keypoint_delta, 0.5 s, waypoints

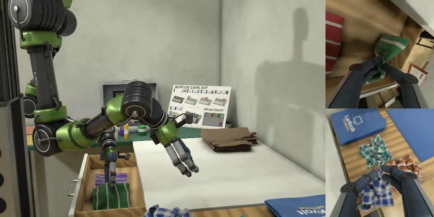R 69 317 901, 53 83 -16, -22 -5 -97, 8, tips 0 -13 146, 12 11 147, -12 12 147. L -212 527 1315, 7 88 -47, 32 -47 -82, 0, tips 0 10 144, 12 -2 147, -12 -3 145. Base. Camera 1326, 0 17 99, 100 2 0

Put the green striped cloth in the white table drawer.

R500500500t500500500i500500500m500500500 L494539545503489486503492484t500470481i500527483m500523486 B500500500
